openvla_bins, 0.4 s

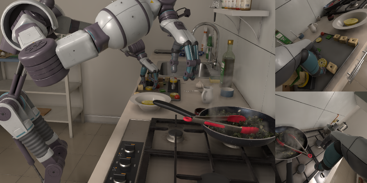R 147 -68 869, -3 95 30, 39 29 -88, 76, tips 21 10 153, 30 106 155, 5 106 155. L 70 -33 1553, -4 97 26, -85 -17 51, 24, tips 21 -27 153, 22 -88 154, 9 -55 80. Base. Camera 480, 0 -95 -32

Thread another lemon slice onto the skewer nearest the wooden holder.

128 128 128 128 128 128 164 128 128 128 128 128 128 128 128 128 128 87 114 128 128 128 20 128 128 128 128 128 128 128 128 128 128 128 128
